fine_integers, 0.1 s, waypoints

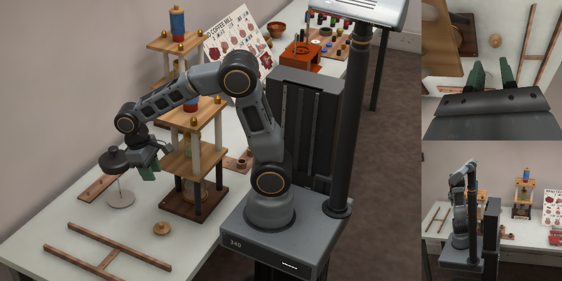R 198 -321 1054, -7 24 -97, 98 19 -3, 32. Base. Camera 1143 478 2006, -70 -44 -57, -51 86 -3
19761,-32129,105412,-18604,-22578,-1997,3167,0,0,0

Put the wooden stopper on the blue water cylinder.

20383,-31925,95540,-15844,-23875,-2237,3167,28,0,0
